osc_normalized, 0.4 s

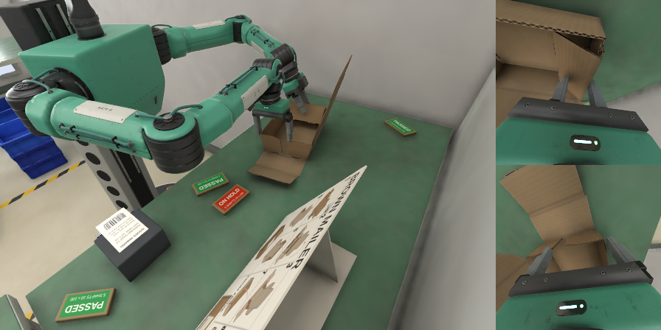R 591 54 865, 11 -4 -99, -94 31 -11, 108. L 672 262 860, 49 -10 -86, 21 98 0, 38. Base. Camera 741 -627 1339, -26 71 -66, 95 29 -7

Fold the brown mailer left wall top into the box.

[0.038, 0.002, -0.076, -0.001, 0.004, 0.004, -0.72, 0.001, -0.002, -0.002, 0.000, 0.000, 0.000, 0.32, 0.000, 0.000, 0.000]
